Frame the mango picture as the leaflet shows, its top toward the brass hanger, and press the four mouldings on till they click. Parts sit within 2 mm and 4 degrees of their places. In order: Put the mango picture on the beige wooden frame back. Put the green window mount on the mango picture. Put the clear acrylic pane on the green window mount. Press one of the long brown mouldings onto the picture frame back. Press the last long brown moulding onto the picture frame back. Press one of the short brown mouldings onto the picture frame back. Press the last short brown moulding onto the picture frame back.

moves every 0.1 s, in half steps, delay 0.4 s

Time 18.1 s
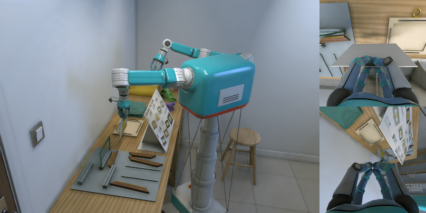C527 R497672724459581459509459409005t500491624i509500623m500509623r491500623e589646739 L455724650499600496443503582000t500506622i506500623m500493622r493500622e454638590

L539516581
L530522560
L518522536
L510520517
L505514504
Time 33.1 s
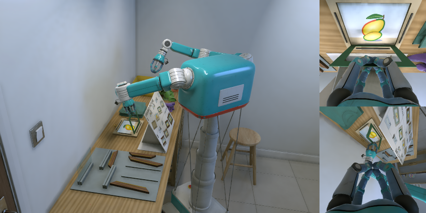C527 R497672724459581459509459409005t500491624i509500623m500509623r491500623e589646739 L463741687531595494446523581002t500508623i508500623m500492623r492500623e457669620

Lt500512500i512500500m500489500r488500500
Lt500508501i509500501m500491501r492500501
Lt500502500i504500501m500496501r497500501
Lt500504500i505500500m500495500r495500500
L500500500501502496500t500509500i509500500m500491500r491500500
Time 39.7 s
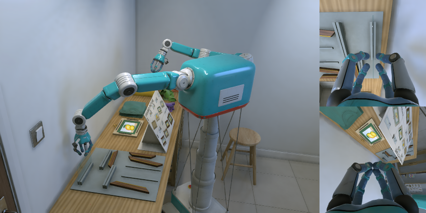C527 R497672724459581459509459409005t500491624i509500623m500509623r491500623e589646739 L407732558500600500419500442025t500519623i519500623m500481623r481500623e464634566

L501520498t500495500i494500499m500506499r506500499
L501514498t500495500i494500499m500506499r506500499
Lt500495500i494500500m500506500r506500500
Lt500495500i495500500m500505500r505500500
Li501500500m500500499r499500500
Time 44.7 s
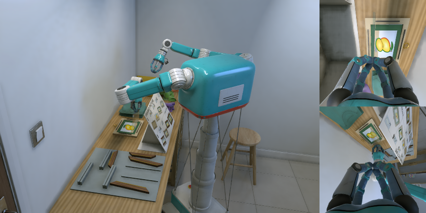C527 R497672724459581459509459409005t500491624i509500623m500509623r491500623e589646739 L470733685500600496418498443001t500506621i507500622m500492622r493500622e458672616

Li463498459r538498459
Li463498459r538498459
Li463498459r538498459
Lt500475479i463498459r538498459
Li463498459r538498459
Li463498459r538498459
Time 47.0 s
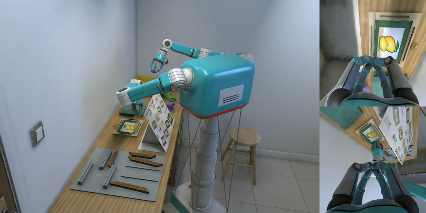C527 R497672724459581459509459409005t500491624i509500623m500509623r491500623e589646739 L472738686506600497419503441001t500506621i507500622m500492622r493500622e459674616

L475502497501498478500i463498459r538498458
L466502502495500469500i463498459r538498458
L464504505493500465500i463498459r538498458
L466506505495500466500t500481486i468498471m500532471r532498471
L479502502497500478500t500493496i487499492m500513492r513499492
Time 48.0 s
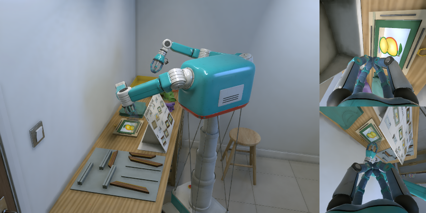C527 R497672724459581459509459409005t500491624i509500623m500509623r491500623e589646739 L463740687536593494424526440003t500508622i508500622m500492622r492500622e460676620

Lt500510501i510500501m500490501r491500501
Lt500507501i506500501m500494501r494500501
Lt500502501
Lt500505501i505500501m500495501r494500501
L498498499500504503500t500509500i510500500m500490500r490500500
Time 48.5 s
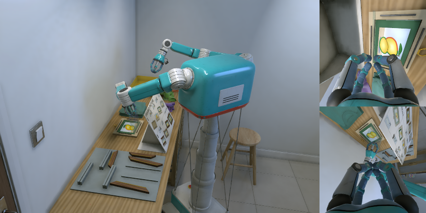C527 R497672724459581459509459409005t500491624i509500623m500509623r491500623e589646739 L463740687536593494424526440019t500517622i516500622m500484622r484500622e460676620

L496500499500508503500t500504500i505500500m500496500r495500500
L490504503t500509500i510500500m500490500r490500500
L483510502500502497500t500503500i504500500m500496500r496500500
L479516502t500511500i512500500m500488500r488500500
L476520502t500503500i504500500m500496500r497500500
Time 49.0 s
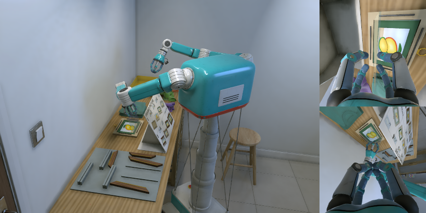C527 R497672724459581459509459409005t500491624i509500623m500509623r491500623e589646739 L462741687535594494422525442037t500526623i525500623m500475623r475500623e460675621

L478524503500500500500t500510500i510500500m500490500r490500500
L478528503500500497500t500515500i515500500m500484500r485500500
L476532502t500522500i523500500m500477500r477500500
L476536502t500520500
L482534501t500515498
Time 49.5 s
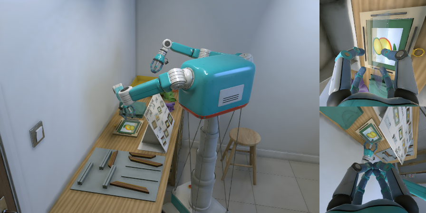C527 R497672724459581459509459409005t500491624i509500623m500509623r491500623e589646739 L456746688536593493422526443055t500534623i534500623m500466623r466500623e462677626

L489530502t500509498
L492524501t500505499
L492520501t500498501
L490512500t500495501
L490502500
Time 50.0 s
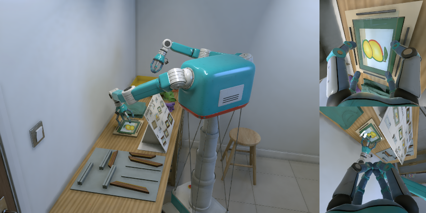C527 R497672724459581459509459409005t500491624i509500623m500509623r491500623e589646739 L451757689537592493422527443104t500562622i556500623m500444623r444500623e466680635

L490496500502500504500
L492496501502500507500
L490490500501500508500
L493480500
L498472499500500503500
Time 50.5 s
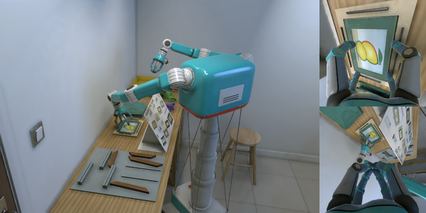C527 R497672724459581459509459409005t500491624i509500623m500509623r491500623e589646739 L448760690536593493422526443101t500558623i557500623m500443623r443500623e468680640

L501470498
L502478497
hold
L501496498
hold
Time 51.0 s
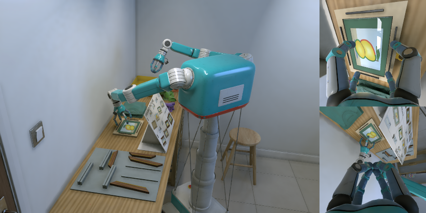C527 R497672724459581459509459409005t500491624i509500623m500509623r491500623e589646739 L446755690532594494421523443101t500557623i557500623m500443623r443500623e465678635

L501494498i499500500m500501500r501500500
L502484491t500495501i493500501m500507501r507500501
L504476478500500503500t500497500i498500500m500502500r503500500
L508482446501500506500t500491500i488500500m500512500r513500500
L512490414502502507500t500499499i499500499m500501499r501500499
L514492391504504508500t500495501i491500500m500509500r509500500
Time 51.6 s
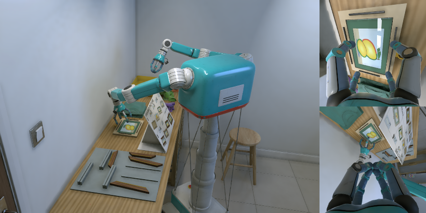C527 R497672724459581459509459409005t500491624i509500623m500509623r491500623e589646739 L447753689532594494421524443098t500557623i556500624m500445624r444500623e464677633

L518492382503504510500t500485499i478500497m500522497r522500497
L519494380503504510500t500499500i499500500m500501500r501500500
L519494380503504510500t500494499i491500499m500509499r508500499
L519492380503504510500t500505500i510500500m500490500r490500500
L522492379501504508500t500499500i504500500m500496500r496500500
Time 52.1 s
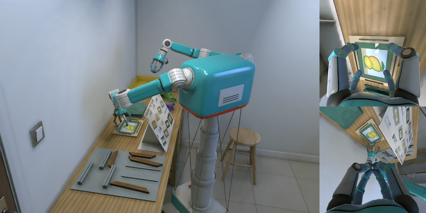C527 R497672724459581459510459409005t500491624i509500623m500509623r491500623e589646739 L450750663524597495418518445068t500543623i539500623m500461623r462500623e458673604

L527492380501506508500
L531492381503506510500t500496500i499500500m500501500r501500500
L539492384503504510500t500494499i490500499m500510499r510500499
L546494387503504510500t500497500i497500500m500503500r503500500
L557494393503504510500t500494499i491500499m500509499r509500499
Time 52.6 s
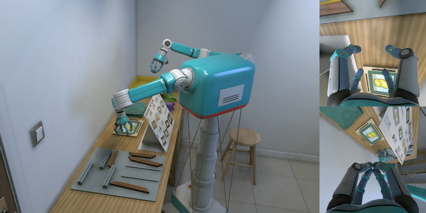C527 R497672724459581459509459409005t500491624i509500623m500509623r491500623e589646739 L456750630515599497415511449075t500545623i544500623m500456623r456500623e460657576

L567494400503504510500t500484497i480500495m500520495r520500495
L579494414501504508500t500498500i497500500m500503500r503500500
L586494427501504508500t500492499i489500498m500511498r511500498
L577496443502504507500t500505502i509500503m500491503r491500503
L563498455502502504500i506500502m500494502
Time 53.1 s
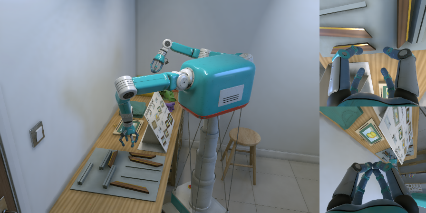C527 R497672724459581459509459409005t500491624i509500623m500509623r491500623e589646739 L468749604506600499412505452055t500535622i533500622m500467622r467500622e465634565

L541504471500502503500r492500502
L523508482500502503500e512516477
L512506491e513516480
hold
hold
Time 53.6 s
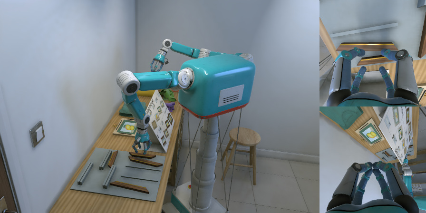C527 R497672724459581459509459409005t500491624i509500623m500509623r491500623e589646739 L487749589501600500411500454056t500535623i534500623m500466623r465500623e468631561

L498496499
hold
hold
L505536494500498500500e525552463
L507572490499496502500e545594439
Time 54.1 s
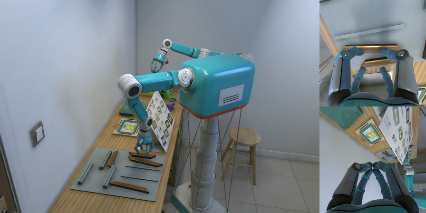C527 R497672724459581459509459409005t500491624i509500623m500509623r491500623e589646739 L488750588500600500411500455056t500535623i535500623m500465623r465500623e470633559

L507570490e541584451
L502544497t500496500i495500500m500505500r504500500e524552478
L500526500t500495500r505500500
L500518500t500495500i494500500m500506500r505500500
L501508498t500495500i494500500m500506500r505500500
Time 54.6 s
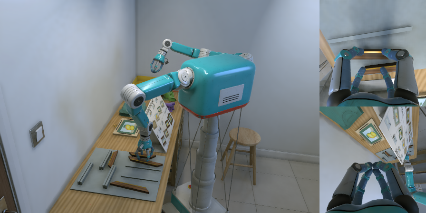C527 R497672724459581459509459409005t500491624i509500623m500509623r491500623e589646739 L489762587500600500412500453056t500535623i535500623m500465623r465500623e476647550

Lt500495500i494500500m500506500r505500500
Lt500495500i494500500m500506500r505500500
Lt500495500i499500500m500501500r505500500
Lt500499500i497500499m500503499r502500500
Lt500487494i478500490m500522490r520500491
